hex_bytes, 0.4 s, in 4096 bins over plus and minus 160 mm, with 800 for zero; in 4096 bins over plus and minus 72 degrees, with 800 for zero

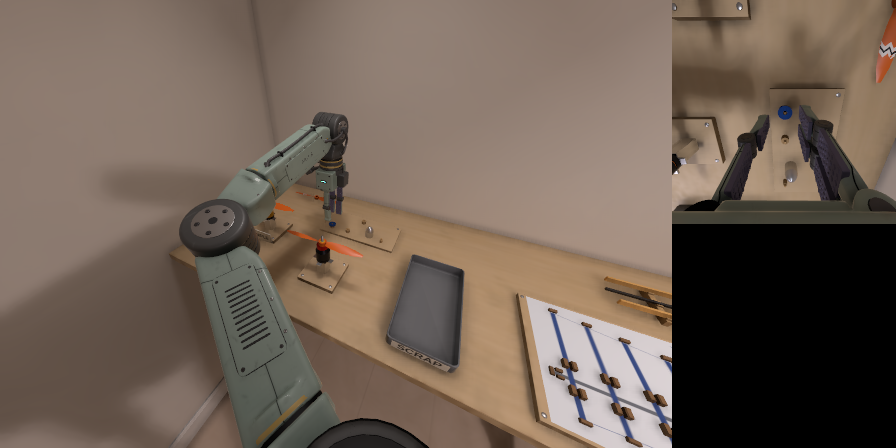R -13 392 578, 0 100 -1, 46 0 89, 37. Base. Head 18 37. Camera 462, 0 61 80, 100 0 0

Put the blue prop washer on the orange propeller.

7F980D89B7FC802800B08800800800800800
